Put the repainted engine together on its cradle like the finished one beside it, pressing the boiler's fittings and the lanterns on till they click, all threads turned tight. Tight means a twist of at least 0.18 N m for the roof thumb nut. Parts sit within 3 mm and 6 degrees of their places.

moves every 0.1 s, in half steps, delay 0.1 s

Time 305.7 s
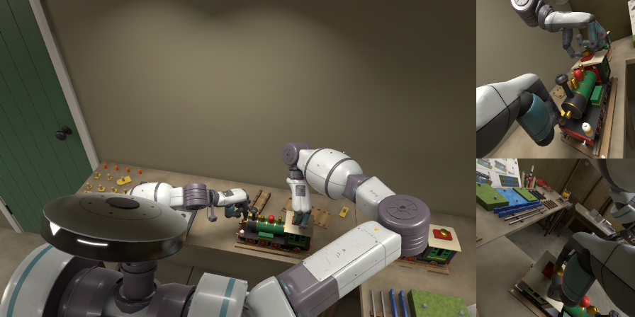C540 R559737446500600501497501400010t524536632i526578635m509556578e602658377 L508750465534594510422534447000t530446600i526441653m508446593e356732445

L500428500t500499500i500499500
L502402499e511444530
L506388493e520434535
L522398473e539446535
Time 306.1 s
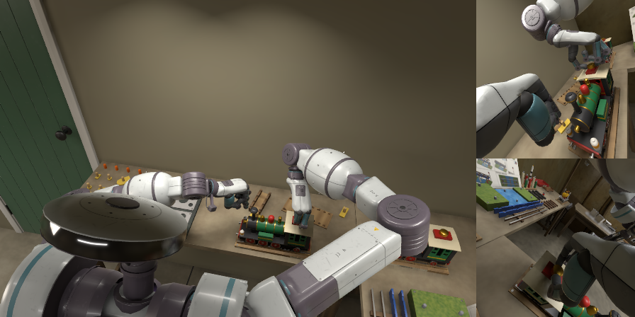C540 R559737446500600501497501400010t524536632i526578635m509556578e602658377 L508732465534594511422534447000t529446600i526441653m508446593e358722451

L539428449e556468528
L539476449
L528512466
L513528482
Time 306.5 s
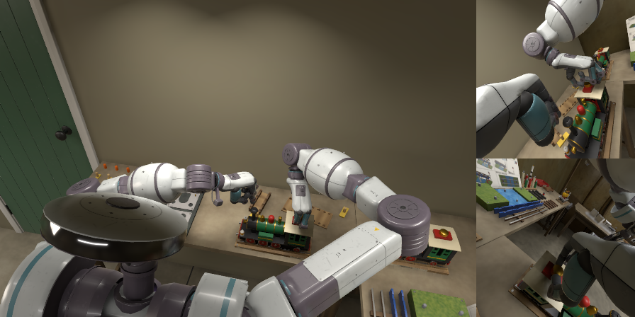C540 R559737446500600501497501400010t524536632i526578635m509556578e602658378 L514724456533594510422534447000t529446600i526441653m508446593e367719454

L505518496
L501512502
L501514502
L500516500
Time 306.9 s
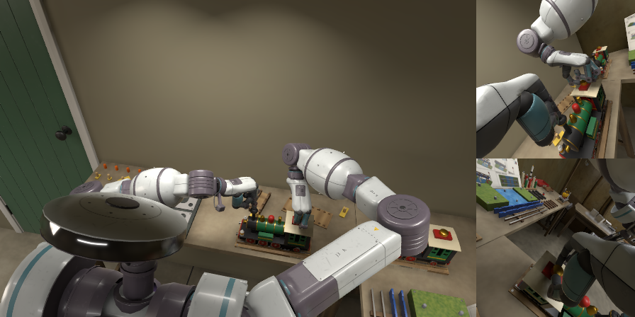C540 R559737446500600501497501400010t524536632i526578635m509556578e602658378 L515727455534594510422534447000t529446600i526441653m508446593e368721453

L500516500
L501518502i500498501
L501522502
L501526502
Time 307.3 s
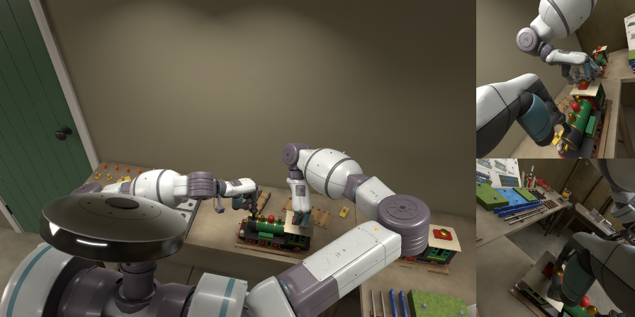C540 R559737446500600502497502400010t524536632i526578635m509556578e602658378 L515728455534593511422535447000t529446600i526440654m508446593e367722453

L501530502i499500500
L501530504
Li500501499
Li500502499
